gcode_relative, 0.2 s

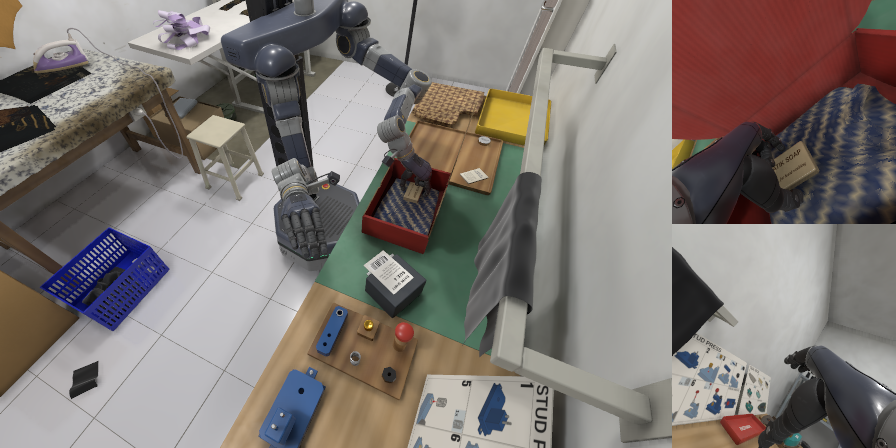R 519 -618 287, 66 -56 -50, 39 -32 87, 96, tips 15 -12 123, 21 106 124, 4 106 125, -13 107 122, -28 104 102. L 538 -107 37, 0 0 -100, -99 -15 0, 41, tips 15 -8 125, 15 -85 126, 6 -44 72, -10 -40 63, -22 -40 57. Base. Camera 756 -882 817, -36 51 -78, 83 56 -2

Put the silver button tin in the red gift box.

T2 G91 G1 X0.1 Y0.1 Z25.2 A0.1 B-0.4 C-0.5 S41.3
T2 M100 (ring) 0.0 0.1 1.6
